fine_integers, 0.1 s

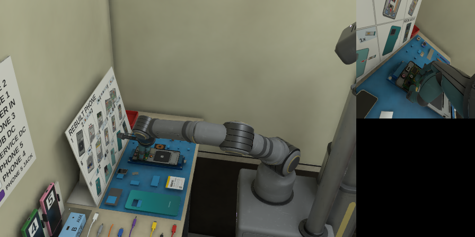R 536 -36 28, 14 13 -98, -9 -99 -14, 6, tips 15 25 91, 16 50 89, 5 36 62. Base. Camera 265 979 928, 12 -81 -57, -99 -16 3
53579,-3616,2812,-29958,1449,-1948,552,1459,2514,9052,1551,5009,8854,547,3643,6181,0,0,0

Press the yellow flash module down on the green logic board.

53646,-3337,3288,-29864,1432,-1799,756,1400,2685,9017,1361,5773,9670,544,3663,6176,3,5,0
